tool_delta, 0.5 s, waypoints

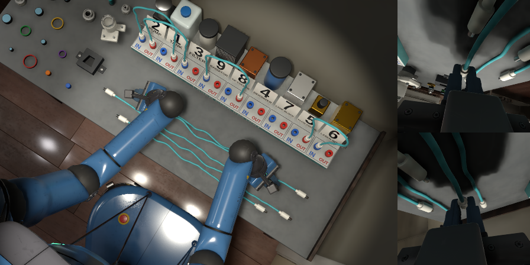R 221 1456 83, 47 82 -33, 68 -10 72, 14. L -196 1456 363, -50 81 31, -39 11 -91, 12. Base. Camera 1497, 0 99 17, 100 0 0

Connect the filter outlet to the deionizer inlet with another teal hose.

R495516438511537561486 L483486444488536435488 B500500500
